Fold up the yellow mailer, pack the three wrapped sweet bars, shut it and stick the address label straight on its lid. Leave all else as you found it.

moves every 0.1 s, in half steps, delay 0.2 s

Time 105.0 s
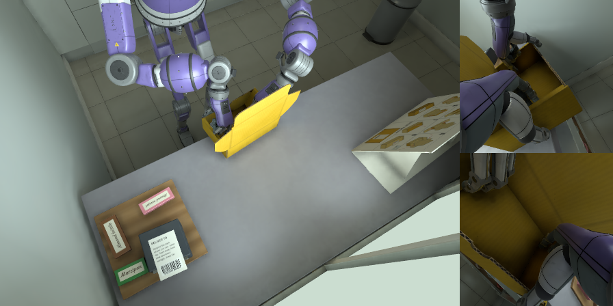C565 R487721375456589494555522420067t516492623i515605623m506544574r489540566e419676398 L529725397495600497581506559045t515483625i521423626m504423626r487423622e558672483

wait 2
Lm501501500
Lm501501499
Rr499500502
Li499501499
hold
Rr499501501 L502502499t500497500i500502500r500505500
L504502499t500492499i500505500m499502500
L506502501
Lt500494499i500505500m500502500
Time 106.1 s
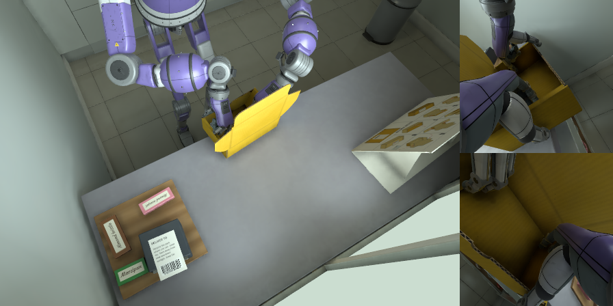C565 R487721375456589494555522420068t515492623i515605623m506544574r490540566e419676398 L529725397495600497581506559044t515482625i521423625m505423625r487425622e558672483

Rr500502501 L504502501t500494499i500505499m500503499r500502499
L504502499t500494499i500506499m500503500r500503499
L504502501t501493499i500507499m500503500
Rr499501501 L504500501t501493499i500507499m500503500
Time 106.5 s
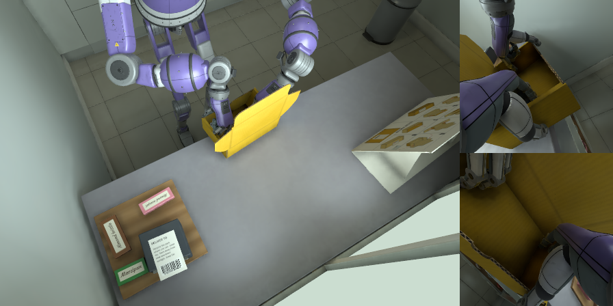C565 R487721375456589494555522420068t515492623i515605623m506544574r490540566e419676398 L530726398495600497581505559035t515476624i521426625m504425625r487427621e558672483

L504502501t501492498i500507499m500504499
Rt501500500 L504502501t501491498i500508499m500504499
L504502501t501490498i500508498m500504499r500501500
L504500501t501490498i500508498m500503500
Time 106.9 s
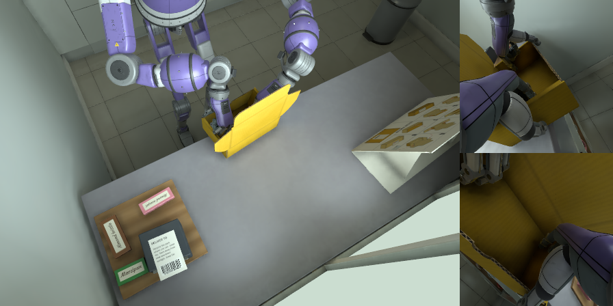C565 R487721375456589494555522420068t515492623i515605623m506544574r490541566e419676398 L531726398496600497581505559027t515472623i521430625m504429624r487429621e558671484

R492520506 L504502501t501490498i500510498m500504500
R493506511 L504502501t501489497i499511498m500505499r500501500
R497490514t500500501 L506502501t501488496i499512497m500506498r500502500
R498474514t499497501 Lt501486496i499513497m500506499
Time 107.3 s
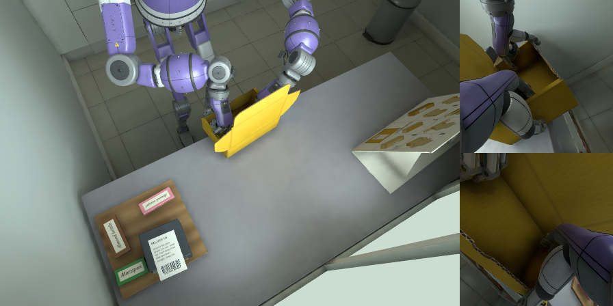C565 R487721375455589495555523420068t516492623i515605623m506544574r490541566e419676398 L531726399495600497581506559022t516469623i521432625m504431625r487430621e558671484

R501454513t499497500r500499500 L503500503t502484496m500506499
R500440515r500499499 Lt502483495i500513497r500502500
R506432518502500499500t500499500 Lt502480494i500514496m501507498
R513436522503498497500 Lt502479492i500515495m501508497r501502500
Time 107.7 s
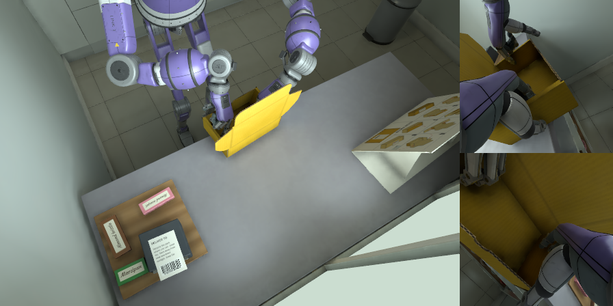C565 R486714378455589497555526421070t515489623i515605623m506544574r490541567e420675398 L532726399495600497581505559021t515469624i521434625m504433625r487432621e559671485

R527448530506496493500 Lt502477492i499516495r501502500
R547462541509494490500 L500500500
R565476552514490485500e547500510 L500498500t502475491i499517495m500508498r500503499
R576488557515488481500e546502514 L500496500
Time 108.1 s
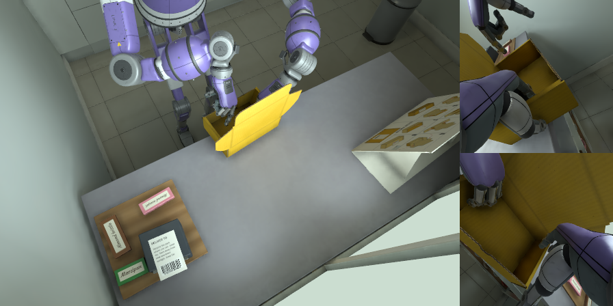C565 R491702383458591499558525422072t515488623i515605623m506544574r490540566e424673396 L532726399495600497581505559020t515469624i521434625m504433625r488433621e559671485

R582494558516486479500e545504518 L503496495t503474490i499518494m500509497r500503499
R585494561516486477500e544492507 L508500486500504500500t503474489i499518493m500510496
R583494561516486477500e538474489 L512500478500508500500t503474488i499518493r500502500
R584494559516486477500e535466484 L514500477500510500500
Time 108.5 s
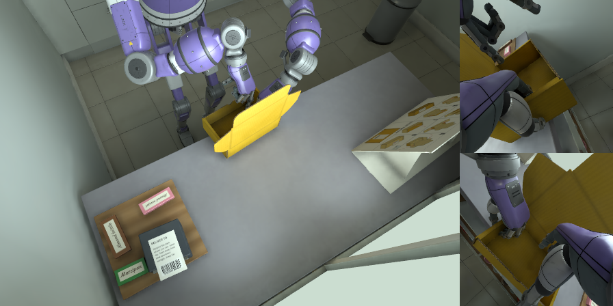C565 R507699395471595506568525431071t515488623i515605623m506544574r490540566e434673399 L533725398495600497581505559012t515465623i520437625m504436624r488436620e559671485

R563496545513490483500e529478493 L514502477500510500500t503479491i500516494m500507498r500502500
R536498530 L511498474500510500500
Ri506499502 L508496469500508498500t504477489i500518493m501509497r500502500
R502508509504494499500i507495503 L511492466500508498500t504475488i499520492m501510496r500502500
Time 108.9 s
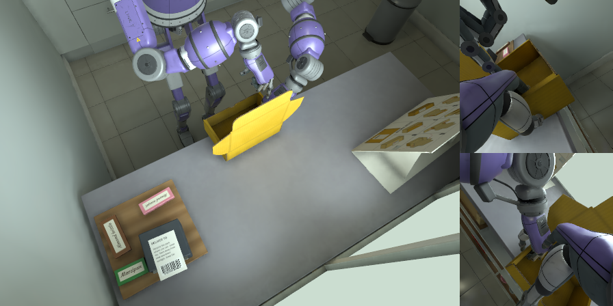C565 R522697405483598512575521437073t515488623i510609621m506544574r490540566e442668397 L536726394495600497585506553004t515459621i520441624m504440623r488438620e558670479

Ri509490505 L511492466503510497500t504474487r500503500
R498510508i510487507 L512490468505510497500t504472486i500521491m500511496r500503499
Ri503495502 L512494478505506497500t505470484i502522490m500511495r500503499
Ri498501500
